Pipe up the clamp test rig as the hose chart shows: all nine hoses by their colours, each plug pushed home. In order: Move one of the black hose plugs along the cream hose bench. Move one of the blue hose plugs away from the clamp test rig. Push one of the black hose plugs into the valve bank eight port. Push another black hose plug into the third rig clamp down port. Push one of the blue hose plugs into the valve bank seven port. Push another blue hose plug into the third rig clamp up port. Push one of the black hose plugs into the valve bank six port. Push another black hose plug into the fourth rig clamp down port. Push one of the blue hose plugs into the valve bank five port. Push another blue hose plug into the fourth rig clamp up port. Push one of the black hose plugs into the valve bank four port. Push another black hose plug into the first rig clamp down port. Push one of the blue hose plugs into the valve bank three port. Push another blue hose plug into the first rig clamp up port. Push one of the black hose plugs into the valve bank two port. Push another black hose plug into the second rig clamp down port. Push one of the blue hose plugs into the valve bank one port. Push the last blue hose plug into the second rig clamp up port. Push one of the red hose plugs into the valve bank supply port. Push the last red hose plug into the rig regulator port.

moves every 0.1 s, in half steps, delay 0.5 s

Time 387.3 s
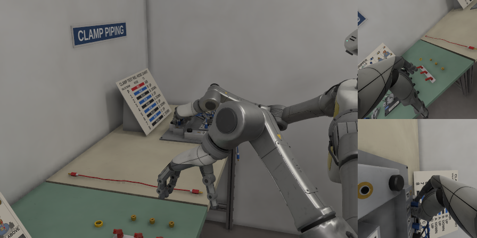C519 R500641646477568569403490477011t515531633i517568635m507548571r489545564e618629624 L506606417500600500589500455104t509510633i525388635m507387635r489387631e578612359

R538408459500496498500m500500502
R560420469500490498500
R587450475499484496500m500500502e553484537
R608478479499480494500e580496541
R616494480499480494500e594502538
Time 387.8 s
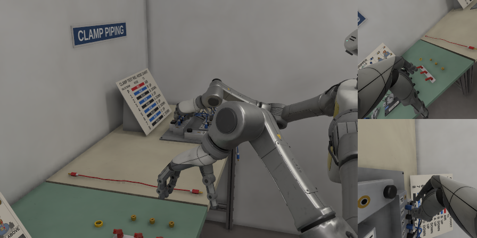C519 R503629637477568570403490477013t515530634i516572636m507547577r489543571e617625626 L506606417500600500589500455104t509510633i525388635m507387635r489387631e578612359

R618500479499480494500
R618502479501478494500
R616502480501478494500
R616502480499478494500
R616502480499478494500
